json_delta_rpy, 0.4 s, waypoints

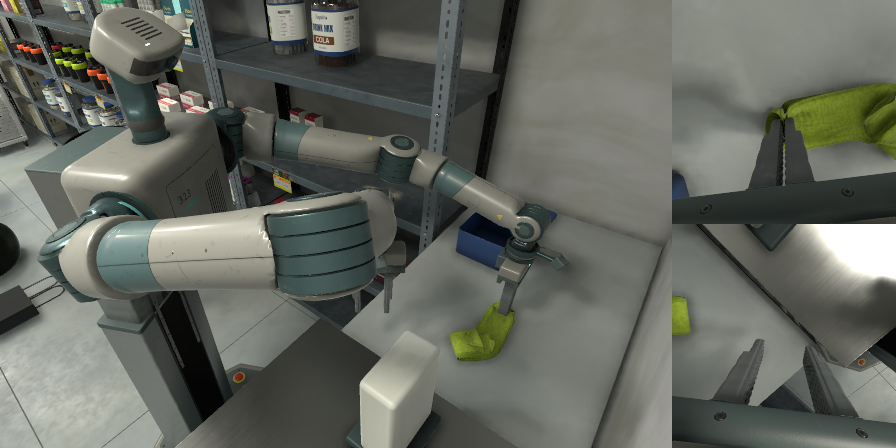R 481 -3 148, 0 0 -100, -99 -16 0, 50. L 794 170 17, -3 -6 -100, -42 -90 7, 4. Base. Camera 578 -616 819, -22 78 -59, 97 23 -5

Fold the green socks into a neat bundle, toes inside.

{"right": {"position": {"x": 0.2, "y": -0.2, "z": 0.1}}, "left": {"position": {"x": -3.4, "y": -4.7, "z": -1.9}, "rotation": {"roll": 0.0, "pitch": 0.2, "yaw": -0.1}, "grip": 0.05}, "base": {"forward": 0.0, "left": -0.1, "turn_left": 0.0}}
